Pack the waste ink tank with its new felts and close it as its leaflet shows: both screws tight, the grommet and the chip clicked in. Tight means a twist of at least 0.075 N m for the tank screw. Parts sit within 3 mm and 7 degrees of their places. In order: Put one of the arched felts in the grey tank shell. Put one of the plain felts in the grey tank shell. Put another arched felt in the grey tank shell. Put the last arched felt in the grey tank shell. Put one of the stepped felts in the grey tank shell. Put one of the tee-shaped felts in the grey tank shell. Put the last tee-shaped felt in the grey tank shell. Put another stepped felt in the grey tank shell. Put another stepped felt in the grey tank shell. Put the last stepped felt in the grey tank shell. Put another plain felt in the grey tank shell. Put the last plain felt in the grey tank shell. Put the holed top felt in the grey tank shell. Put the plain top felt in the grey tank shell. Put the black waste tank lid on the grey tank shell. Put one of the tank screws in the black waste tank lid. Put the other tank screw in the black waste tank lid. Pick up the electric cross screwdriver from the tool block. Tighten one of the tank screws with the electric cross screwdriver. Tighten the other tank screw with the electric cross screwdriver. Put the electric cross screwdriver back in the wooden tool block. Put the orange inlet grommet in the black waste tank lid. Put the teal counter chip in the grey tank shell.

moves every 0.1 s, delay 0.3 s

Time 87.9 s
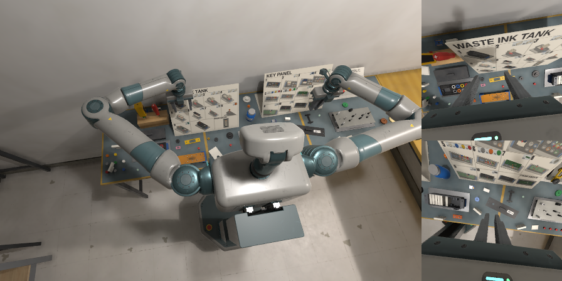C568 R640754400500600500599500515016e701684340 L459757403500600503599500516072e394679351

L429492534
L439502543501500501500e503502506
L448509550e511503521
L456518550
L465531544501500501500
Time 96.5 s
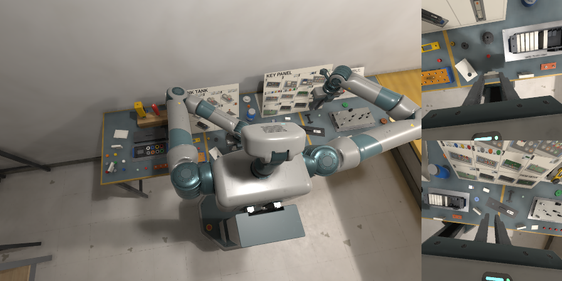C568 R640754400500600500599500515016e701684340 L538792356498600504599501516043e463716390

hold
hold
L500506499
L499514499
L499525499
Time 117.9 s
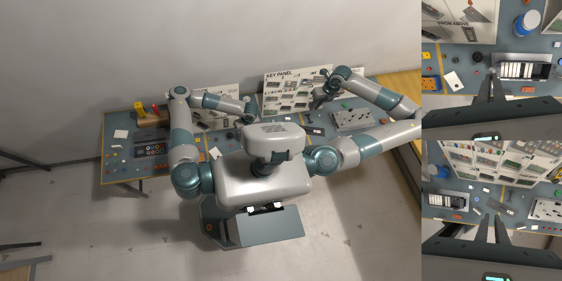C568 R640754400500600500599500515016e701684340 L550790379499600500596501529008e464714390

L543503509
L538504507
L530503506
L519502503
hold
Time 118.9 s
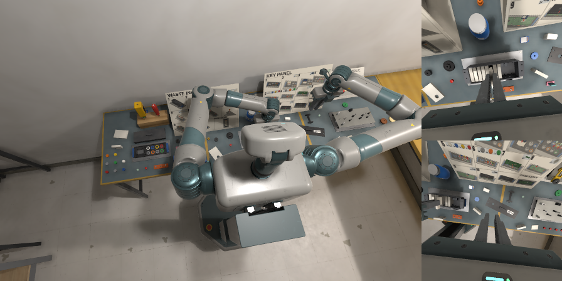C568 R640754400500600500599500515016e701684340 L575792385500600500599500516008e491714391

hold
L498499499
hold
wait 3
L499504499
L499509499501501500500
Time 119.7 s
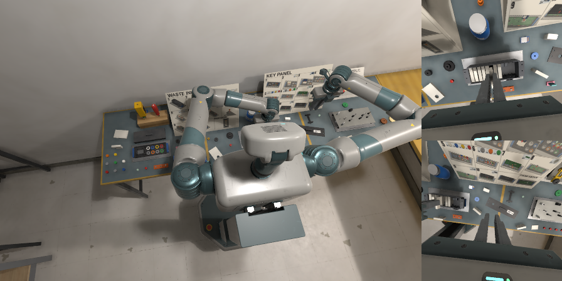C568 R640754400500600500599500515016e701684340 L575792385500600500599500516008e491714391

L498513500
L499513501
L498513502500500500500
L499513502
L499514500
L499514498
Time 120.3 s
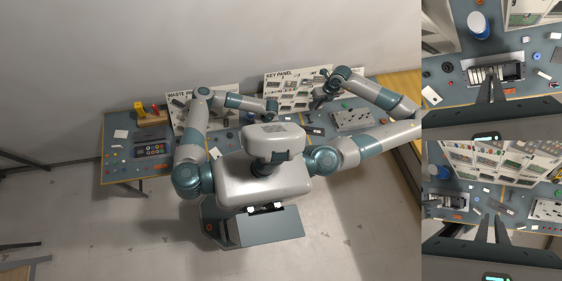C568 R640754400500600500599500515016e701684340 L575796385500600501599500515008e491716391

L499516498
L499516498
L499512499
hold
hold
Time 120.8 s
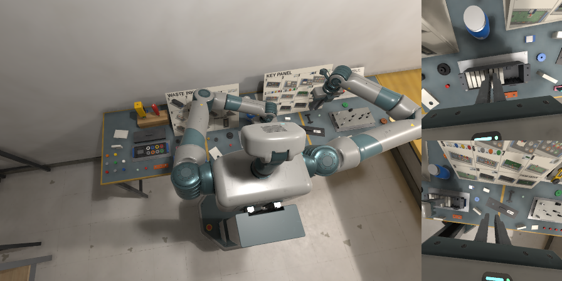C568 R640754400500600500599500515016e701684340 L575802386500600500599500515008e491719390

hold
hold
L499499499500500500510
L499499499500500500508
hold
hold
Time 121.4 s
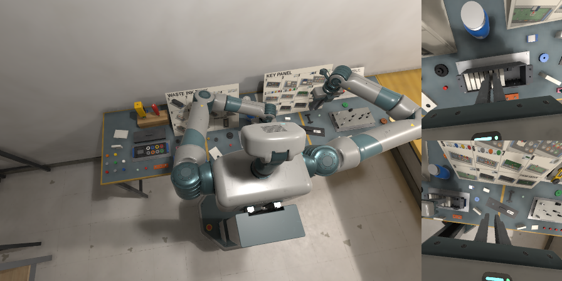C568 R640754400500600500599500515016e701684340 L575805386500600500599500515008e491721389

L500495499
L500487499
L496480498500499500500
L489477498500498500500
L473480497500495500500
L454486496500491500500
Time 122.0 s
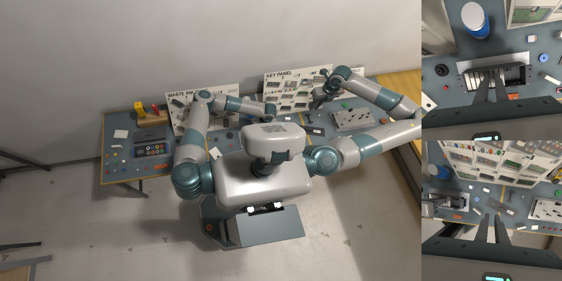C568 R640754400500600500599500515016e701684340 L575804386500600500599500515016e491720389

L434492494500487500512
L420496493500485500500
L413498492500483500500
L410499491500483500500
L410499491500482501500
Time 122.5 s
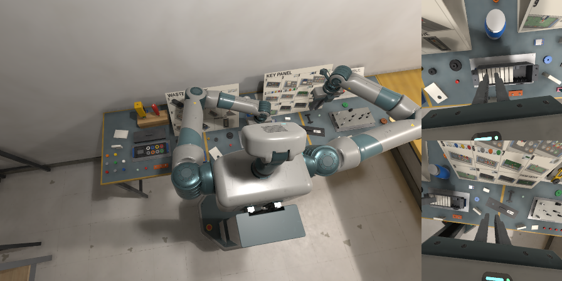C568 R640754400500600500599500515016e701684340 L563797385500600500597500523027e479717391

L409500491499483501500
L409500492499483501500
L409500492499483500500
L409499491500482500500
L409499491500482500500
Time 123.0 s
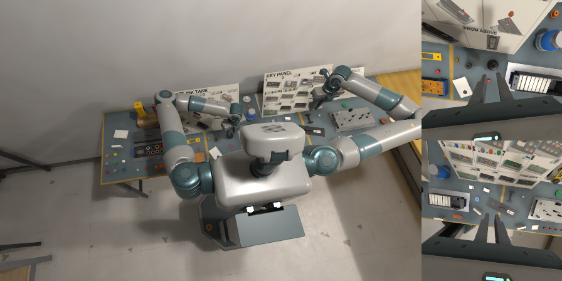C568 R640754400500600500599500515016e701684340 L528797382500600501589499545028e444716385

L409499491500482501500
L409499491500482501500e428481435
L409499492500483501500
L409499492500483500500
L409499492500482500500
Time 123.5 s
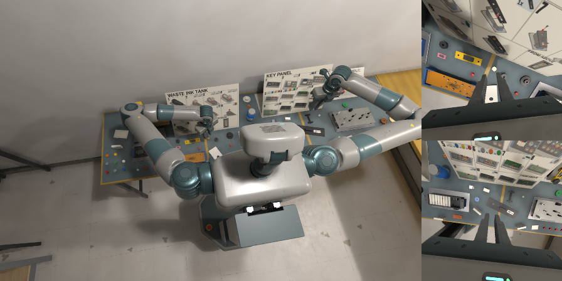C568 R640754400500600500599500515016e701684340 L492797379501600501576499566028e410712364

L409499492500482500500
L409499492500482501500
L409499492500483501500
L409499491500482501500e477481436
L409499492500482500500
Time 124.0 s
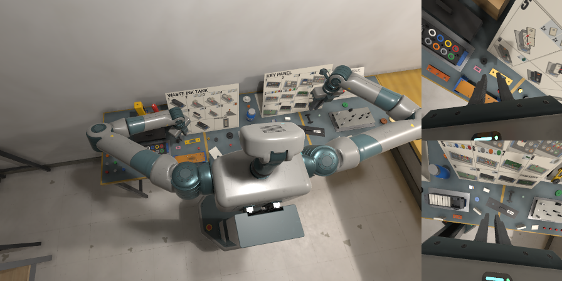C568 R640754400500600500599500515016e701684340 L456796376501600501557499582028e385705334

L410499492500482500500
L410499492500483500500
L410499492500483501500
L409499492500483501500
L409499492500482501500
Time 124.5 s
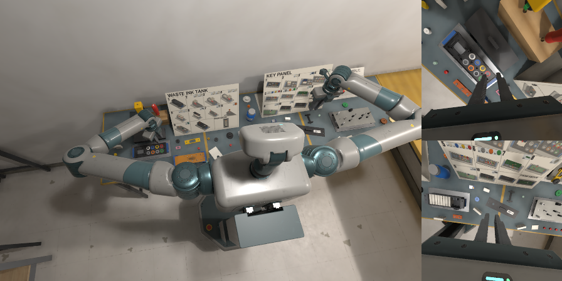C568 R640754400500600500599500515016e701684340 L420796373500600500536500593028e375698307

L409498492501482501500
L412499492501483501500
L416498492501484501500
L429499493500486501500
L446498495500489501500
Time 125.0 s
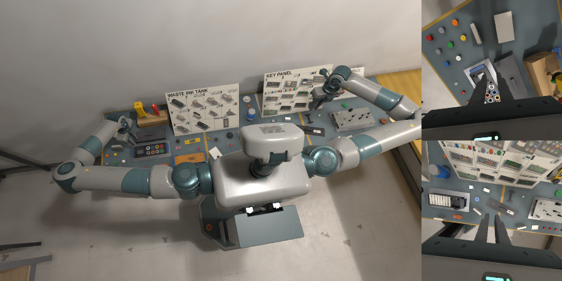C568 R640754400500600500599500515016e701684340 L383796370501600500512500599028e373695293

L467499497500493501500
L483499498
L494499499
hold
hold
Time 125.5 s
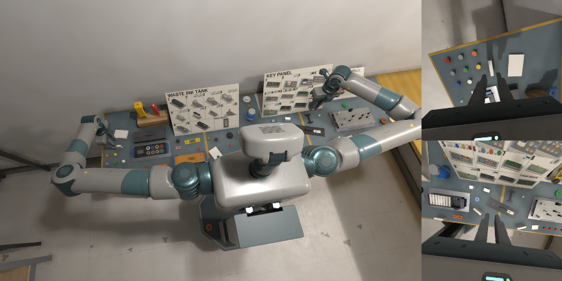C568 R640754400500600500599500515016e701684340 L356796368501600500494500600028e373695291

hold
hold
hold
L502499500
hold
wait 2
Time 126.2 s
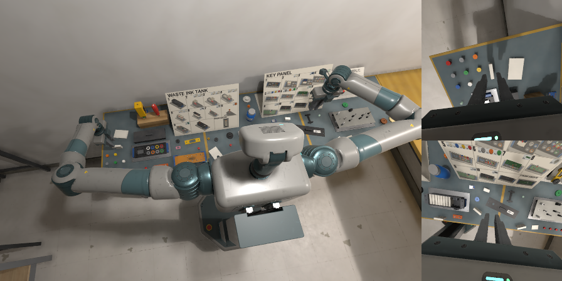C568 R640754400500600500599500515016e701684340 L355796368500600500493500600028e373695291

L501499499
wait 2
L501506499e500499505
L502515499e501502507
L502525499e501505512
L501531499e502508513
L501529499
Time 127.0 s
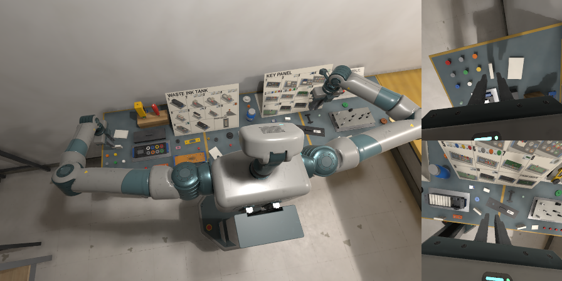C568 R640754400500600500599500515016e701684340 L355797368500600500493500600028e373695292

L501522499
L501512499
hold
hold
hold
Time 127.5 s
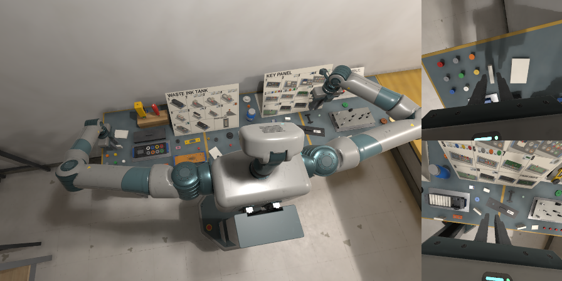C568 R640754400500600500599500515016e701683340 L355807368500600500493500600028e374697296

L500499499500500500472
hold
hold
hold
hold
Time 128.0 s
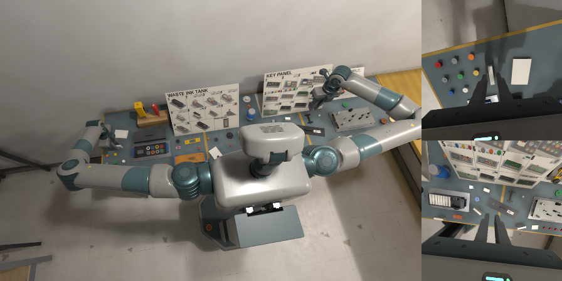C568 R640754400500600500599500515016e701683340 L355809368500600500493500600012e374698297

hold
R507499500 L501491499
R514499501 L501481499
R527499503 L503466500500501500500
R537499503 L508455500500502500500
R537499503 L525457500500506500500
R531499502 L545466502500509500500
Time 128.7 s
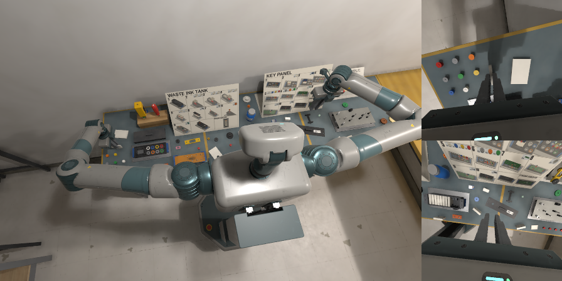C568 R641754400500600500599500515016e701684339 L355807368500600500493500600008e374697296

R519500502 L565480503500514500500
L579490505500517499500
L586496506500519499500
L590498505499519499500e500501520
L591498505499519499500e502503528
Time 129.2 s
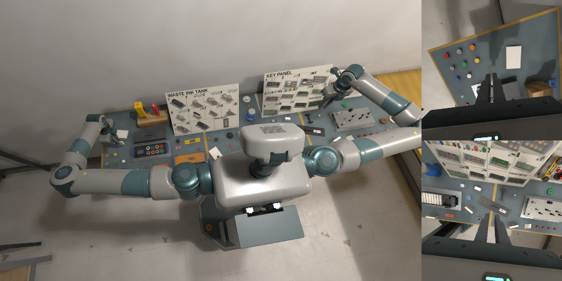C568 R653754401499600500599501515016e703687332 L367793369499600501501499600008e373693290

L591497505500519499500
L591498505500519499500
L591499505500520499500
L591499505500520499500e512511557
L590498505500520499500
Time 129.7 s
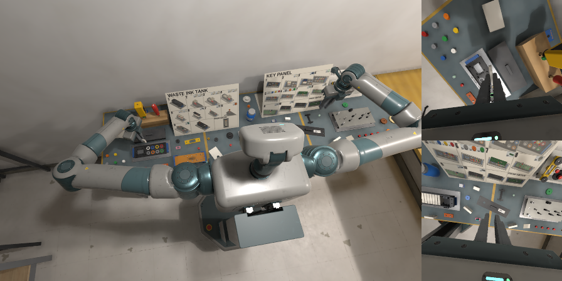C568 R654754402500600500599500515016e703687332 L402792372499600500527500596008e374694297

L590498505500519500500
L590497505500519500500
L590498505500519500500e536515579
L590498505500520499500e543514580
L590498505500520499500
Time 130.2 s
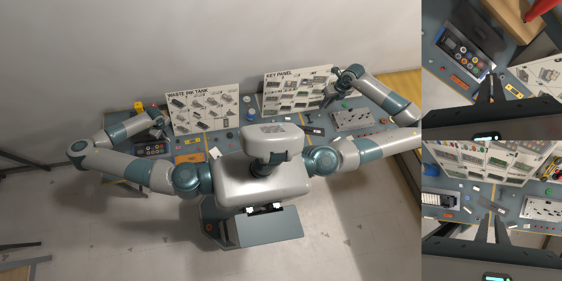C568 R654754402500600500599500515016e703687332 L438791374500600501552500585008e378699319

L590498505500520499500
L590498505500519499500
L590498505500519499500e573513572
L590498505500519500500
L590498505500519500500
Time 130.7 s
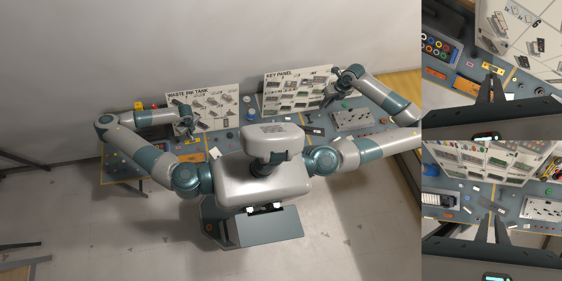C568 R654754402500600500599500515016e703687332 L474791377499600500573500568008e395705351

L590498504500520500500
R499498498 L589498504500520499500
L589498505500519499500
L587498505501519499500
L580498504501517499500
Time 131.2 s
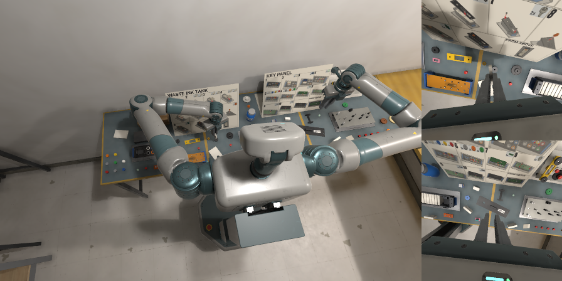C568 R654754402500600500599500515016e703687332 L510790380499600500589501546008e427710378

L571498503501515499500
L561499503500511499500
L554499502500508499500
L549499502
L547499502501503499500
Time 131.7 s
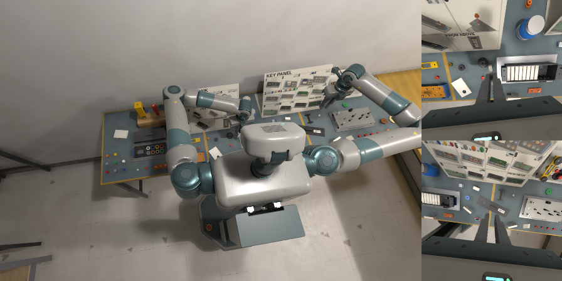C568 R655754402500600500599500515016e703687332 L544790383499600500597501523008e460712390

L550500503
L554502503
L554503503
L549503502
L540503502
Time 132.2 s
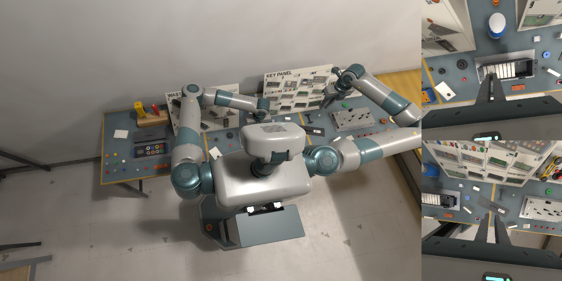C568 R654754402500600500599500515016e703687332 L565790384499600500599501515008e481713392

L530502501
L518501500
L509500499
hold
hold
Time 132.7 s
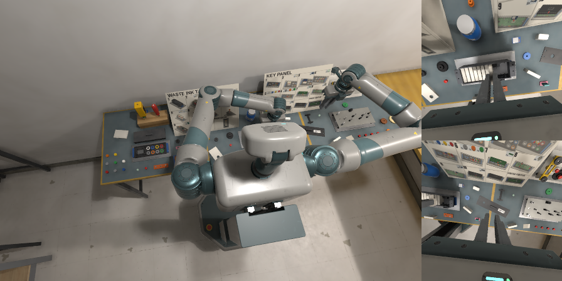C568 R655754402500600500599500515016e703687332 L584792386499600500599501515008e499714390

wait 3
L498499499
R498499498 L497499498
hold
hold
L499499499
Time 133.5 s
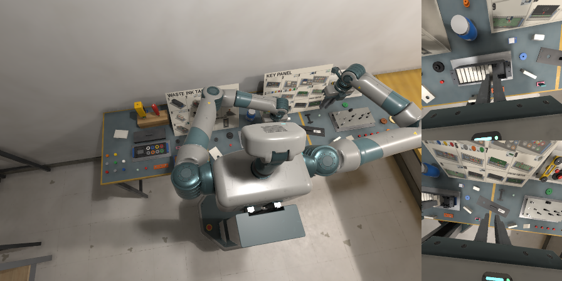C568 R654754402500600500599500515016e703687332 L586792386500600500599500515008e502714389

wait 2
R499498499 L500503498500500498500
L500508497500500497500
L499512497
L499513497
L499513497
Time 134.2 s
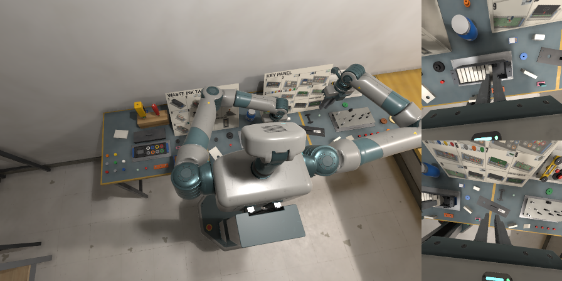C568 R654754402500600500599500515016e703687332 L586792386500600500599500515008e501714390

L500513496
L500514497
L499514499
L499516500
L499516500
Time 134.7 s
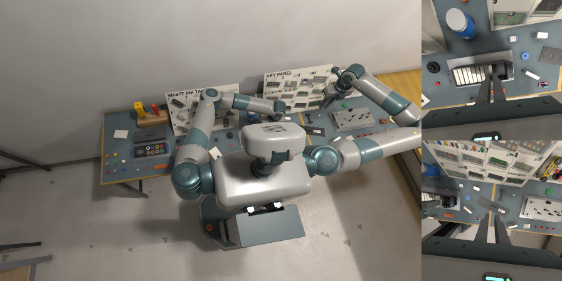C568 R654754402500600500599500515016e703687332 L586798385502600500599498515008e500718389

L499512499
hold
hold
hold
L499499499
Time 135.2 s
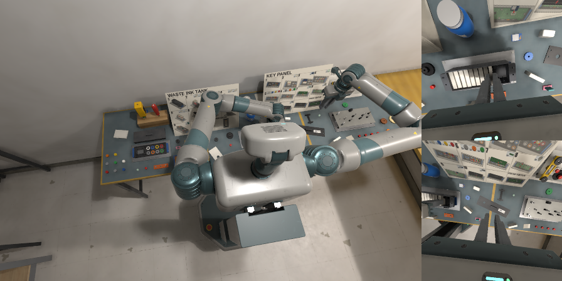C568 R654754402500600500599500515016e703687332 L586804385502600500599498515008e500721388

hold
L499499499500500500510
L499499499500500500508
hold
hold
L499495499
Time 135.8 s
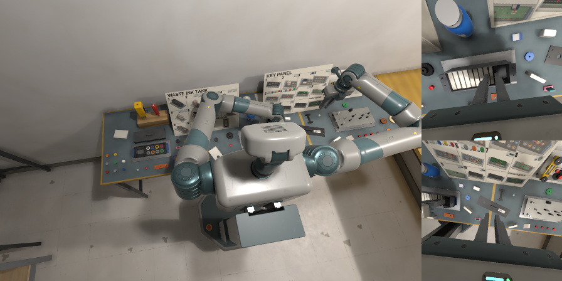C568 R654754402500600500599500515016e703687332 L586805385502600500599498515018e501721387

L499488499
L498482497500497500500
L496478494500493500500
L493480487500484500500
L489485479500472500500
L485491471500461500500
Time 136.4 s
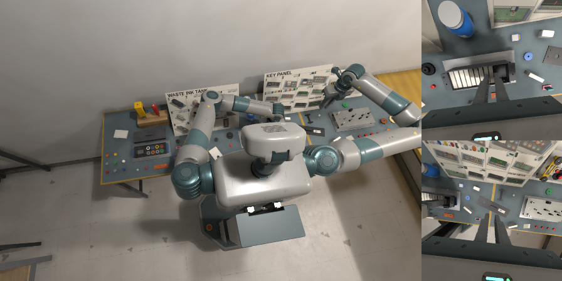C568 R654754402500600500599500515016e703687332 L586802385502600500599498516016e500720388

L482496466500453501500
L480498463499449501512
L480499462499447501500
L480498461499446501500e491529490
L480499461499446501500
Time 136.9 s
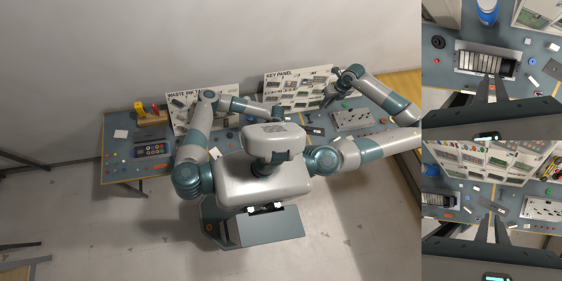C568 R654754402500600500599500515016e703687332 L582797377502600501586498551016e497721388

L480499462499448501500
L481499464499451500500
L484499469499458500500
L488499477500468500500
L492500485500480501500e500506497
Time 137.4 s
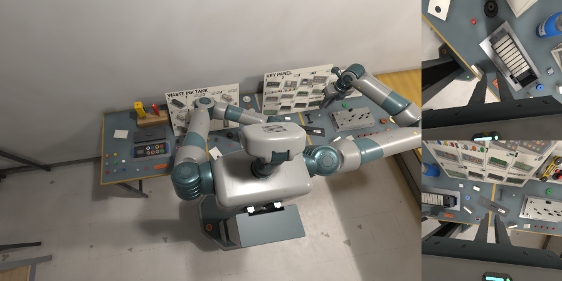C568 R654754402500600500599500515016e703687332 L574796362500600501529499596028e492732385

L496499492500490501500e502498501
hold
hold
L499499498
hold
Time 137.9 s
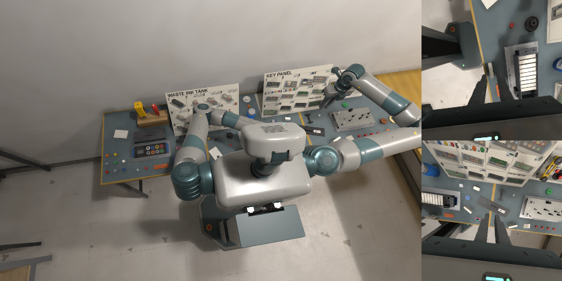C568 R654754402500600500599500515016e703687332 L570796353500600501487499599028e491738382

L499501499
L499507499
L499515499
L499525499
L499531499
L499529499
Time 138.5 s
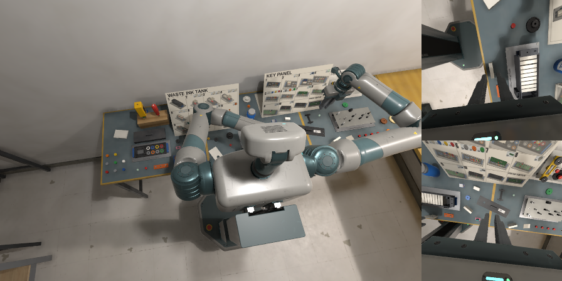C568 R654754402500600500599500515016e703687332 L570797353500600500486500599028e491738382

L499522499
L499513499
hold
hold
hold
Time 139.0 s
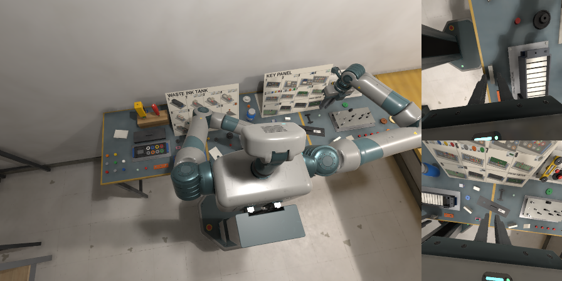C568 R654754402500600500599500515016e703687332 L570808353500600500486500599028e489743379

L499499499500500499472
hold
hold
L499499499500500500500
hold
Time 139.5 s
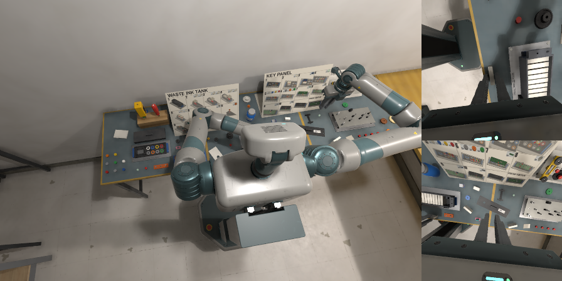C568 R654754402500600500599500515016e703687332 L570809353500600500486500599011e489743379

hold
L500491499
L500481499
L501464501500503500500
L503453505500507500500
L507455512500518500500
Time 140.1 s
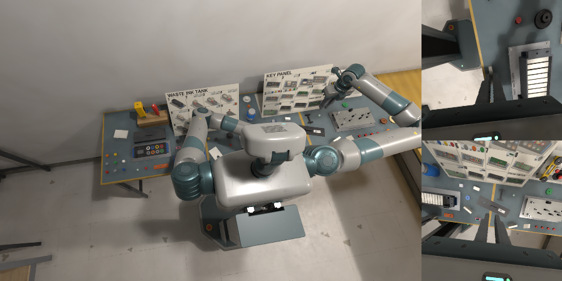C568 R654754402500600500599500515016e703687332 L570808353500600500486500599008e489743379

L512465519500528500500
L514479523500533501500
L515487525500535500500
L515493526500537500500
L516495527500539499500
